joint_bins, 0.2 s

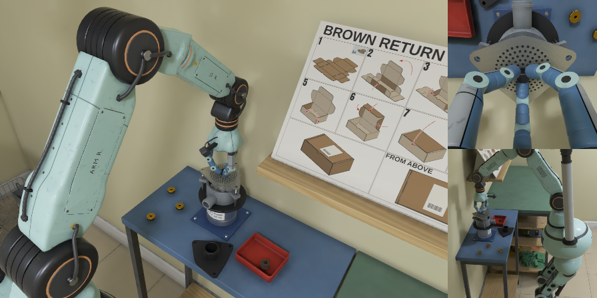R joints 1 21 101 0 52 -61, 477 -9 194, -1 0 -100, 50 87 -1, 10, tips 0 -11 147, 11 6 147, -13 7 146. Torso joints 291. Base. Camera -158 -442 834, 66 46 -59, 59 -81 4

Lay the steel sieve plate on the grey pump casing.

128 129 129 128 126 128 0 128 128 128 128 128 128 128 128 128 128 128 128 128
